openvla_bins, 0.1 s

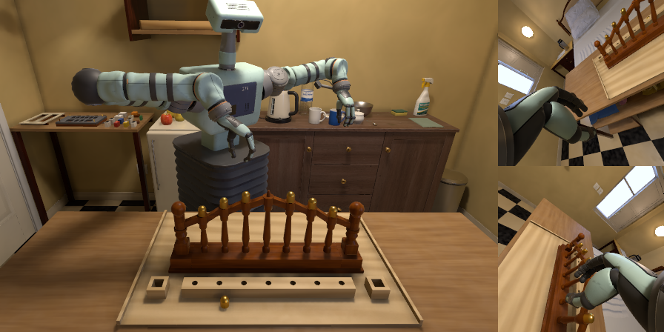R -24 -28 827, -1 91 42, 88 21 -44, 29, tips 13 18 105, 20 61 106, 5 60 105. L 352 -165 1127, -1 91 42, -36 -40 84, 29, tips 13 -19 105, 20 -60 105, 6 -60 105. Base. Camera 611, 1 -91 -42

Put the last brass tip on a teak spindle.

128 128 128 128 128 128 93 128 128 128 128 128 128 128 128 128 128 128 128 128 128 128 92 128 128 128 128 128 128 128 128 128 122 120 139
